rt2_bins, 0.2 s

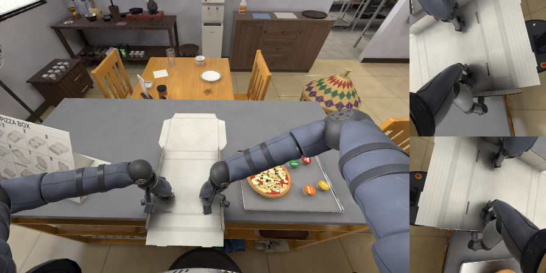R 341 -39 16, -18 -46 -87, 33 80 -49, 26, tips 18 18 106, 16 75 106, 6 43 74, -10 40 66, -22 39 60. L 337 202 17, -19 45 -87, -36 79 49, 29, tips 18 -16 107, 16 -76 108, 6 -44 74, -10 -40 67, -21 -39 59. Base. Camera 126 3 679, 64 2 -77, 4 -100 0

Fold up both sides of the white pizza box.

0 126 138 127 130 127 147 183 128 128 128 128 128 128 128 128 128 128 128 128 128 128 128 127 118 126 124 126 110 177 127 128 128 128 128 128 128 128 128 128 128 128 128 128 128 128 128 128
